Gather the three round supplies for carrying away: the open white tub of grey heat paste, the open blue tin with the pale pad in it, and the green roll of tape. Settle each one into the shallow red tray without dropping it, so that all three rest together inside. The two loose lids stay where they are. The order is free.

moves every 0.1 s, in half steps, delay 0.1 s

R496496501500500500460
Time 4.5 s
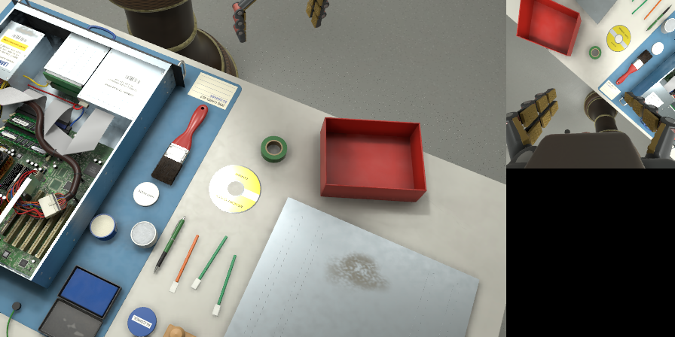C567 R515682404500600500406500465132e463564483

R487504489500498500460
R469514469498496501460
R449526449498492499500
R437530434498488499500
R431534427498486499460
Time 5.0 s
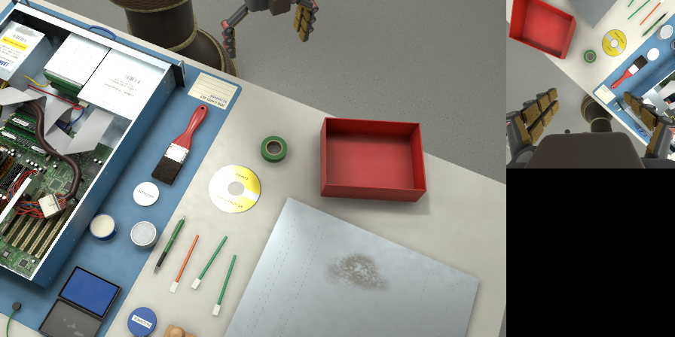C567 R508687396501600499408500461126e462566479

R431536427495486497460
R431536427495488497461
R431534427496488499500
R431534425494486500500
R431536425494486500500
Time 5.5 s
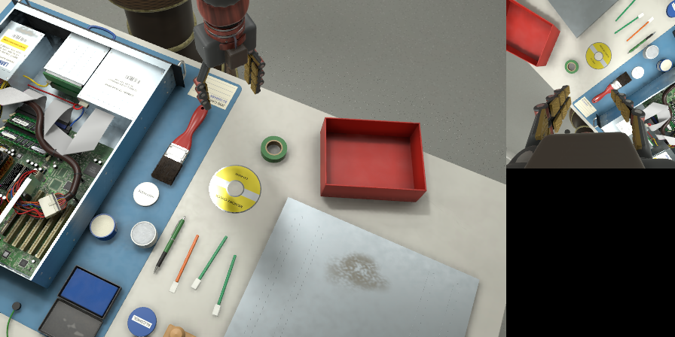C567 R490697376502600497413501450082e456575465

R431536427495486497500
R431536427495486497500
R431536425496486499500
R431536425496486499500
R433536427495486497500
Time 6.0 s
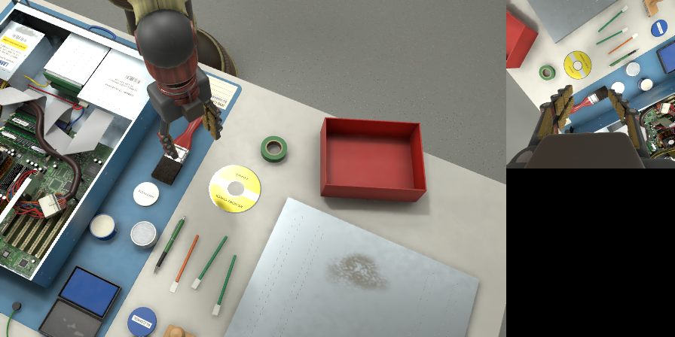C567 R473707356505600495421501439075e448587452

R433536427495486497500
R434540428496486499500
R434544428496488499500
R439552433495488497500
R442558437495486497500
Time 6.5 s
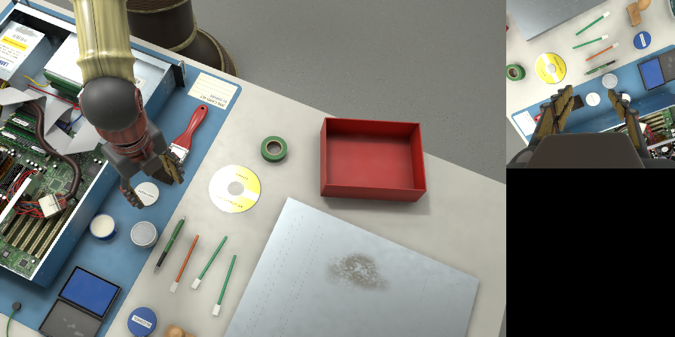C567 R455719335508600494429501430075e439606438

R451566447495486497500
R460572457495486497500
R474570474496488499500
R486558487496492499500
R498534499496494499500
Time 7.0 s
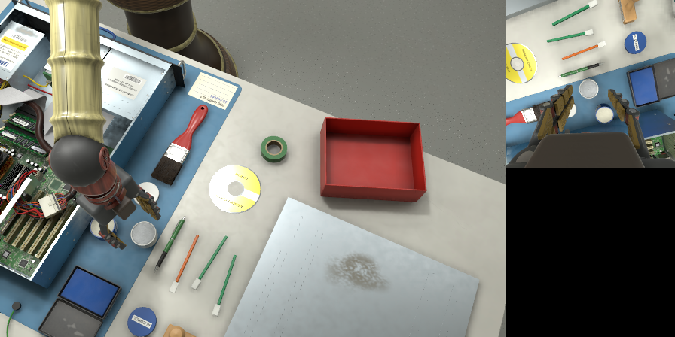C567 R444738323511599493438501422075e432632429

R501512504
hold
hold
hold
hold
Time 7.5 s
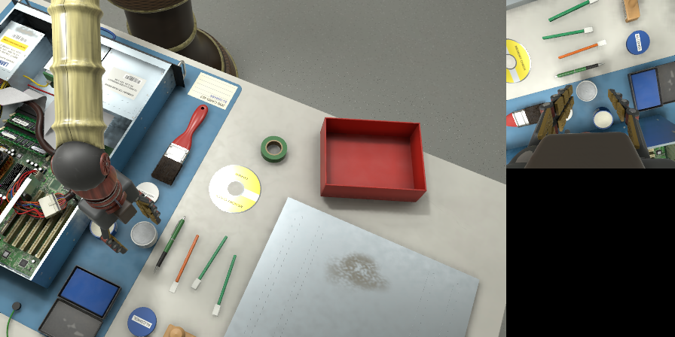C567 R444741323511599492439500421075e431636428

hold
R504492507
R504490509
hold
hold
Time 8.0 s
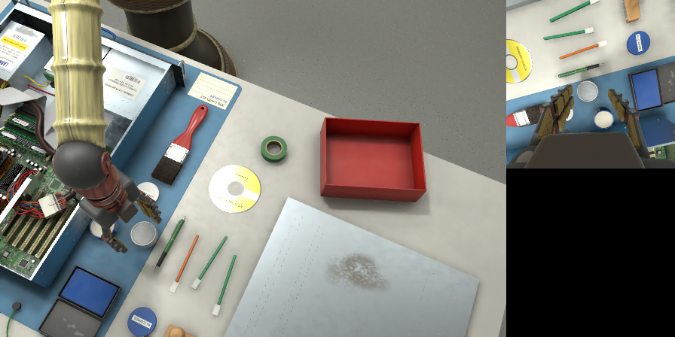C567 R444741323511599492439500421075e432635428

hold
R503514505
R506532509
R507542511
R506536507498500501489
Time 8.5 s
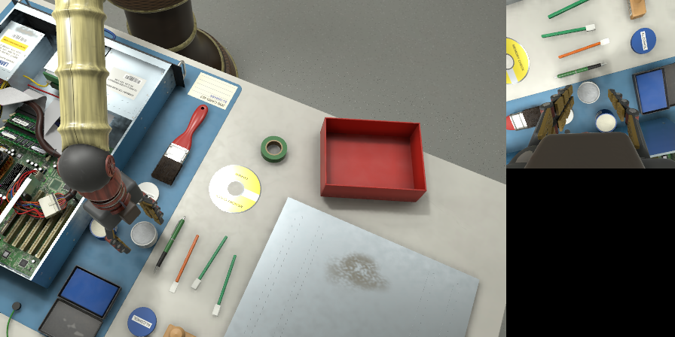C567 R445746324511599492439501421075e432638428

R503528505
R502522506
R499508504
hold
hold
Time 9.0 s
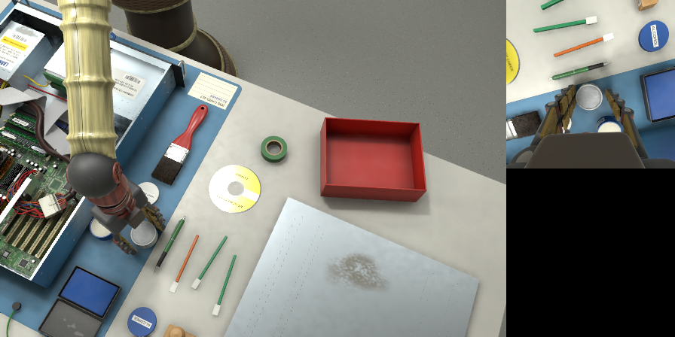C567 R445752324511599492439500421064e432643428

R501496504500500500484
R501496504
hold
hold
hold
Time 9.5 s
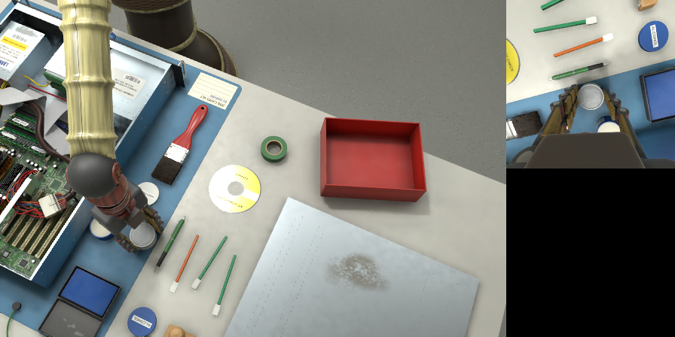C567 R445752324511599492439500421053e432643427

hold
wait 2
R502476506
R502454506
R501432504
R500430506
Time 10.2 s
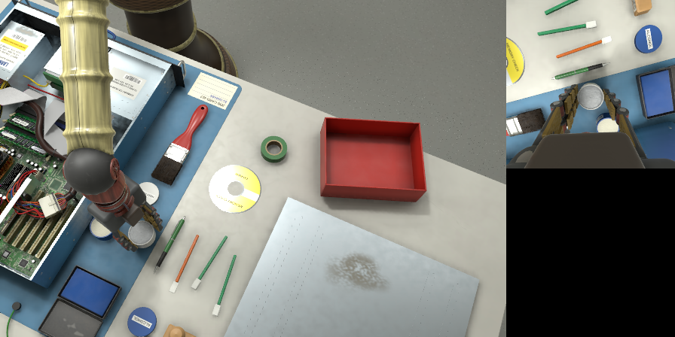C567 R445747324511599491439500421052e432639428

R501438504
R501454504
R501474504
hold
hold
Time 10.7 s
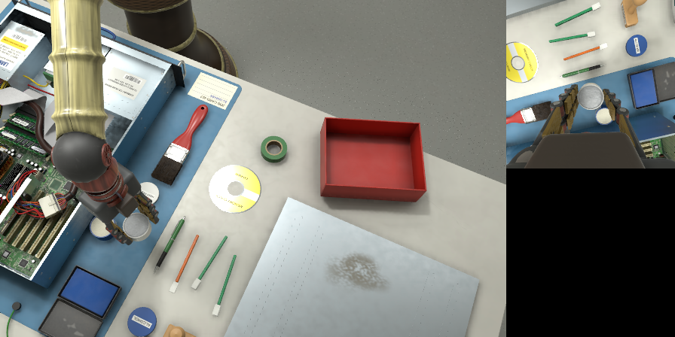C567 R445736324511599492439500421052e432630429

R501496504
R503490505
R512472507
R526450512
R554442523
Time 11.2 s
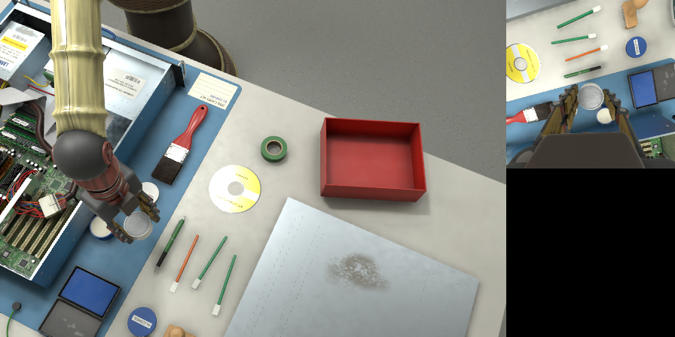C567 R448732324511599491439500421052e434626430

R579450533501498502500
R599464538
R603476539500498500500
R604488541
R603490539499496498500
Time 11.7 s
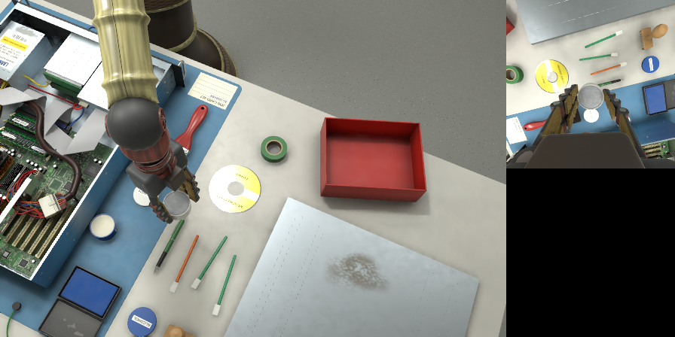C567 R472724333511599491440499420052e446614436

R603492539
R603494539502496499500
R603494539
R604498541500498500500
R603496539499498498500
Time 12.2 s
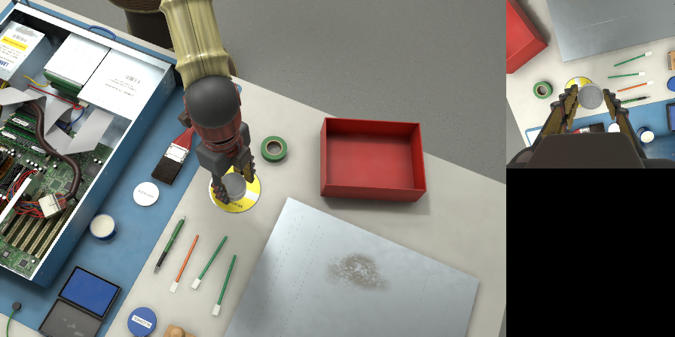C567 R497724342511599492442500418052e458612439

R604496541499498498500
R603494539499498498500
R601496540500496500500
R601496538
R601498538
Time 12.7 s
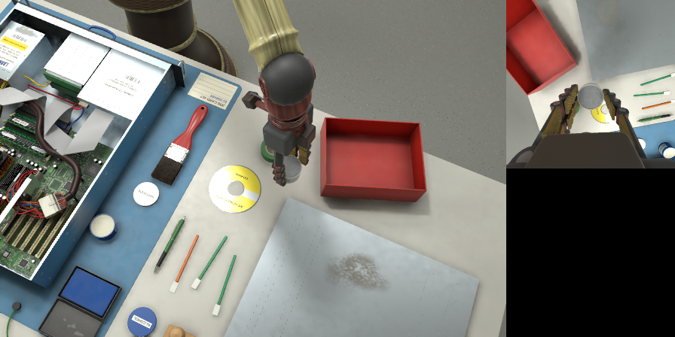C567 R525724353511599492444499417052e472612445

R601500538499498498500
R599506538
R594510535499496498500
R585518533
R562528525
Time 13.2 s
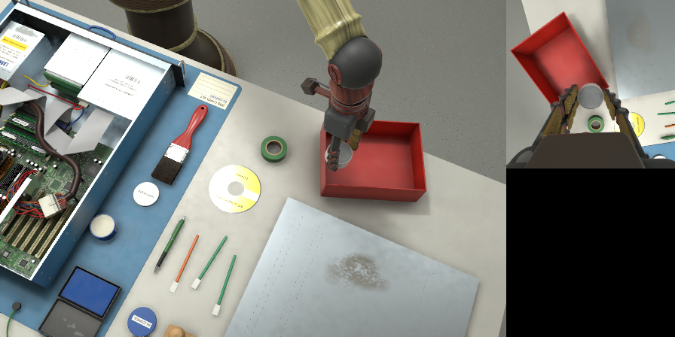C567 R552726362511599493446500416052e486620449

R538530517
R513520509
hold
hold
hold
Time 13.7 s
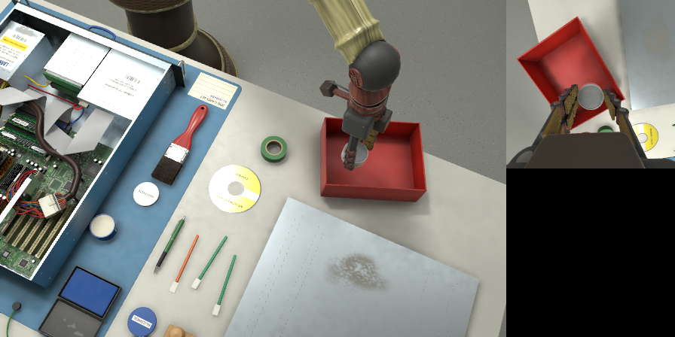C567 R560732365512599492446500416052e492627450

R497526505
R498554507500498500500
R498568507
R499556502
R497546503
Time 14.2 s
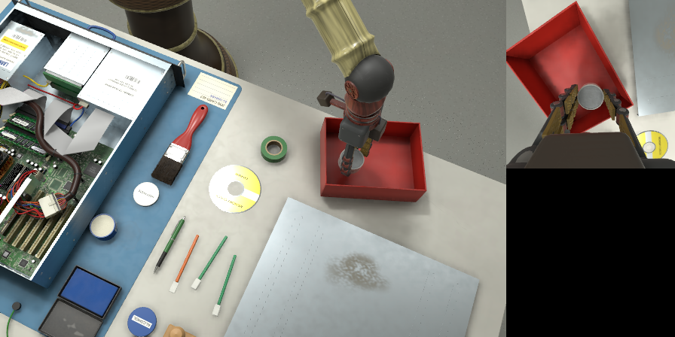C567 R560743365511599493447500415052e493634450

R495540503
R495528503
R495518503
R497508503
hold
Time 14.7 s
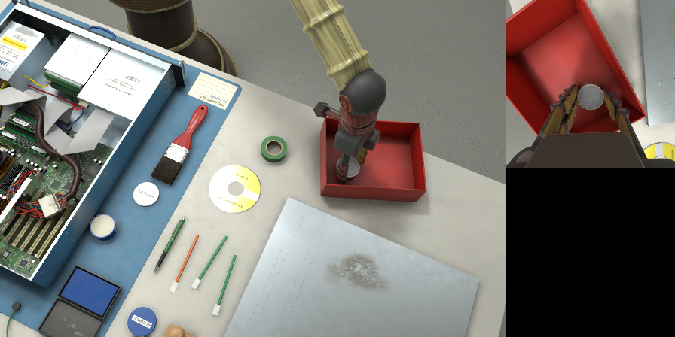C567 R560752365512599493447500415052e493642449

hold
R497500503500500500514
hold
R495500505
R495500505
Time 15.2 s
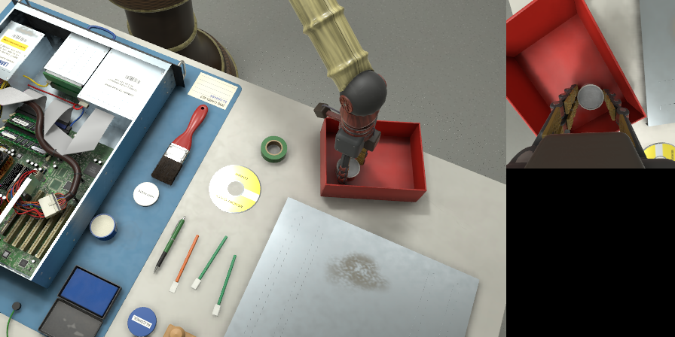C567 R560753365511599493447500415057e493643449

hold
hold
hold
hold
R497466503
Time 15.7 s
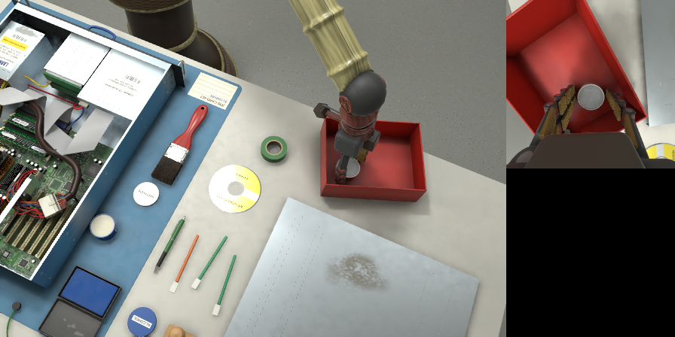C567 R560753365511599493447500415066e493643449

R495436503
R492404502
R484398502500500500508
R463400493
R436418486
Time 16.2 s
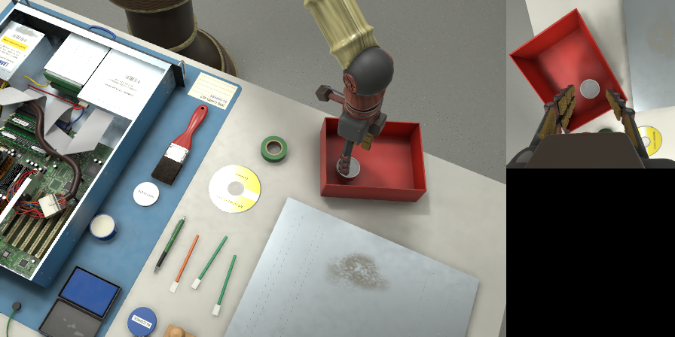C567 R558734365512599492447500415067e491629450

R414442479
R401464476502500501500
R394482476
R394492474503500503500
R394496474
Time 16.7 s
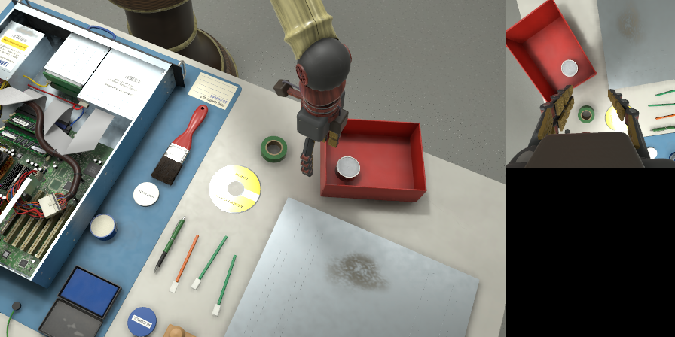C567 R532724358511599494447500415075e477612447

R394496474
R394494476501500502500
R394496476
R394496476501500504500
R394496474
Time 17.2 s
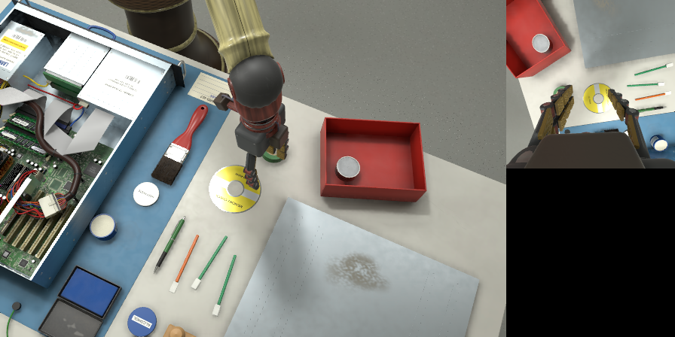C567 R504724350509599495447500415075e463608443

R394494474
R394496474501500502500
R394496474
R394498474501500502500
R394498476501500502500
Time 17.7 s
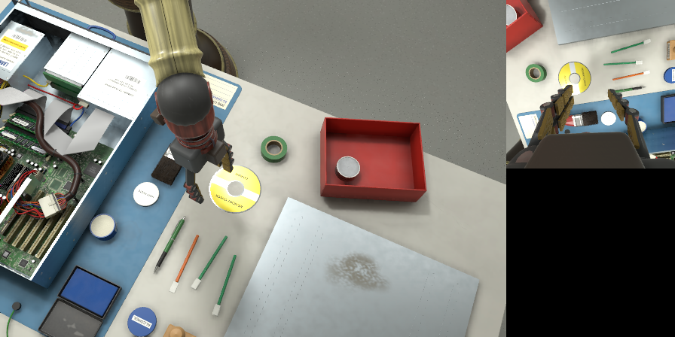C567 R477724342508600495447500415074e449608439

R396496475501500504500
R396496475
R396498475
R396502474501500502500
R398506475
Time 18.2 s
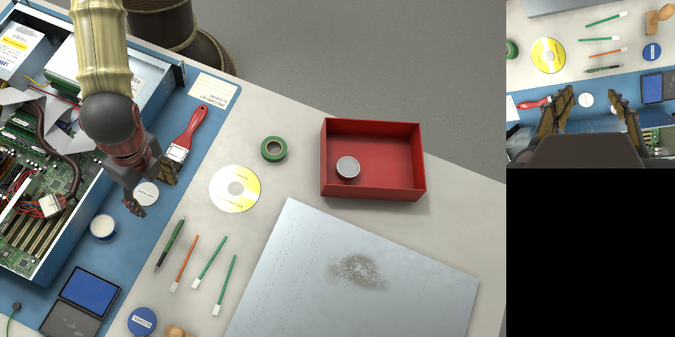C567 R452724336507600496448500415075e439611436

R401518476501500504500
R405526477
R419542482
R434556486
R461556494501500502500
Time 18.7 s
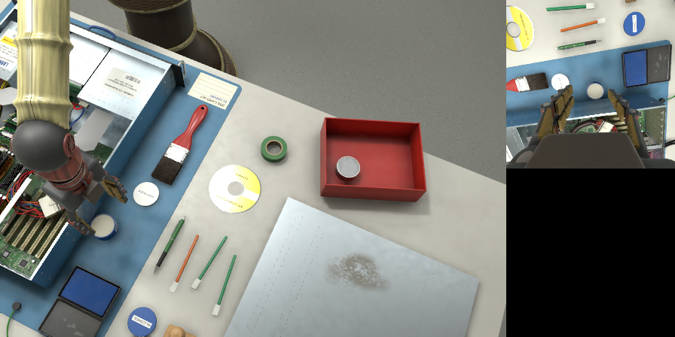C567 R427732329506600497448501415075e426624430

R484548500
R499524502499500502500
R501506504
hold
hold
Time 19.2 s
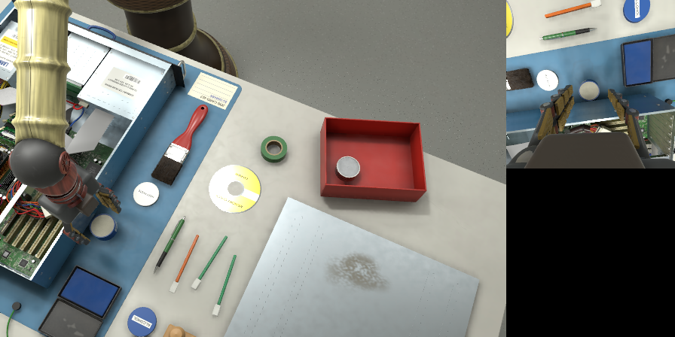C567 R424741327504600498448500415075e423634428

R498514507
R498532507501502502500
R498542507501502504500
R501536504501502504489
R503528505501502504500
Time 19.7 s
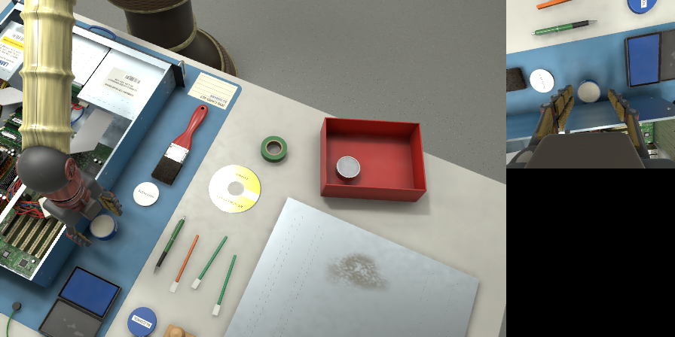C567 R423748328503600498447500415075e423639428

R502522506
R501508504
hold
hold
R502494506500500500485
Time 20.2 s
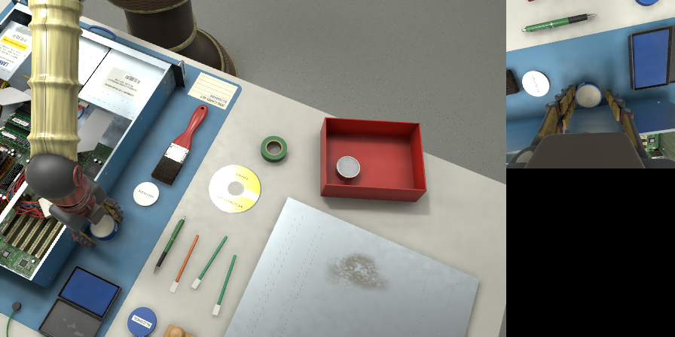C567 R423752328502600499446500416063e424644427

hold
hold
hold
hold
hold
R502476506
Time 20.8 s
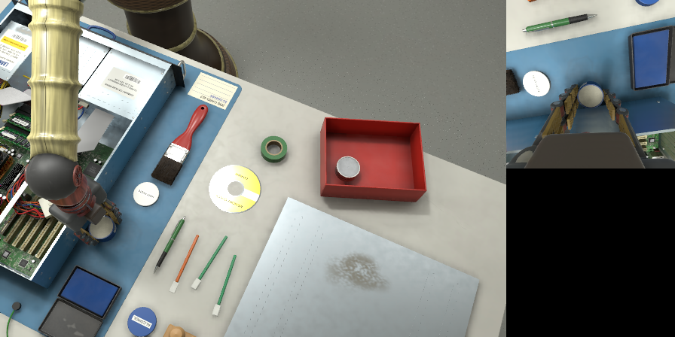C567 R423752328502600499446500416052e424644427

R502456506
R501434504
R502430506
R502438506
R501454504
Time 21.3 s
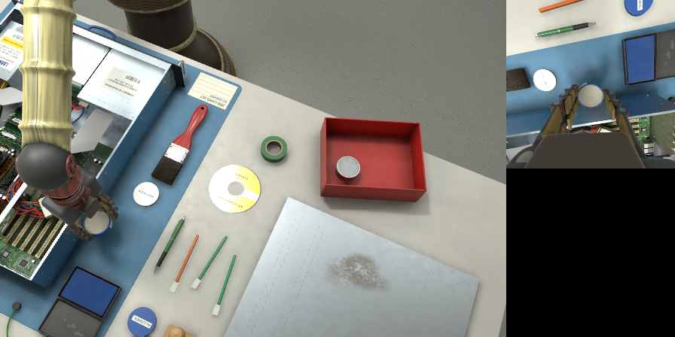C567 R423742328502600499446500416052e424635428

R501476504
hold
hold
R502494506
R502490506
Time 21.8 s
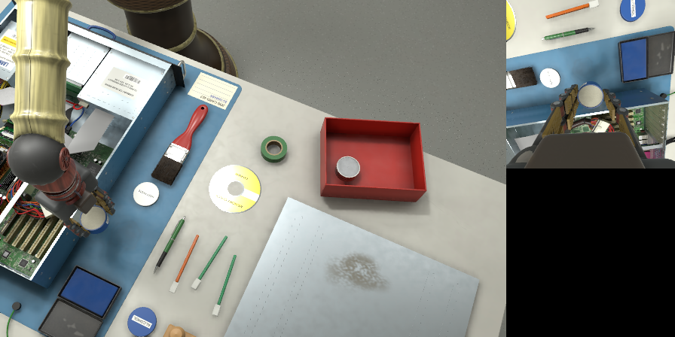C567 R423736328502600499446500416052e424632429

R510470508500504500500
R524452512501508502500
R551442522499514502500
R577450534500518500500
R595462537500520500500
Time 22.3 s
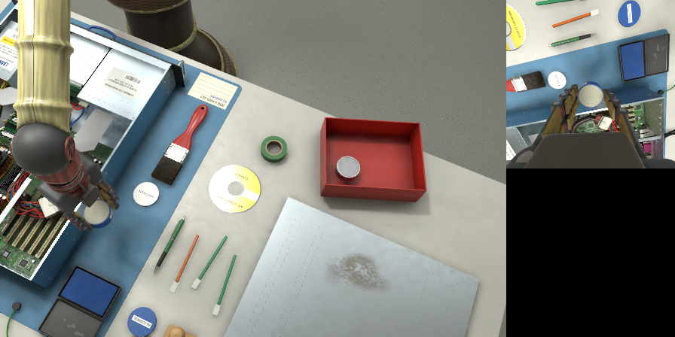C567 R430728331501600498440499420052e430619432

R601474538502520499500
R603486537502520499500
R603490537500520500500
R601494540500520500500
R602494542499520498500
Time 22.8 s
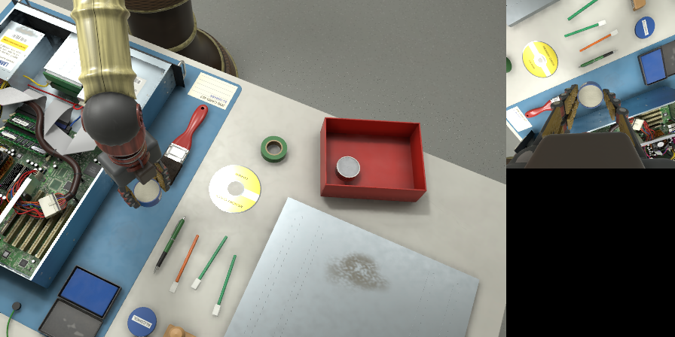C567 R457724340500600499426499433052e444609437

R601494540499520498500
R603496537500520500500
R603496537502520499500
R601496538499520498500
R599496538499520498500
